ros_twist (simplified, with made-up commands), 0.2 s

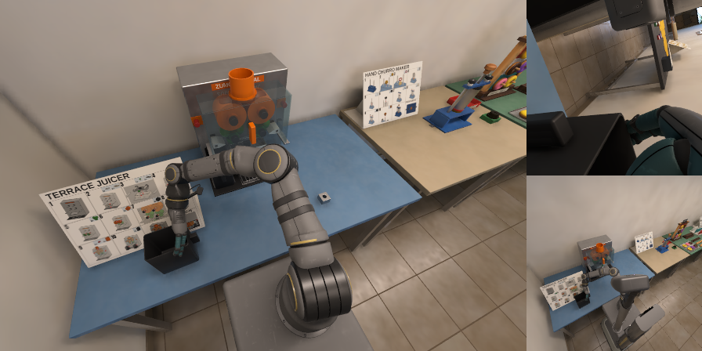R 365 298 140, -3 47 -88, -100 -3 1, 81, tips 12 -17 100, 18 96 101, 4 88 105. Base. Camera 11 132 786, 60 -23 -77, -36 -93 0

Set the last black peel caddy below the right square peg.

twist: {linear: {x: 0.000, y: 0.000, z: 0.000}, angular: {x: 0.00, y: 0.00, z: 0.00}}
gripper: {position: 0.081}
thumb: {thumb_x: 0.000, thumb_y: 0.003, thumb_z: -0.002}
index: {index_x: 0.000, index_y: -0.010, index_z: 0.004}
middle: {middle_x: 0.000, middle_y: 0.000, middle_z: 0.000}
cmd_vel: {linear: {x: 0.000, y: 0.000}, angular: {z: 0.00}}
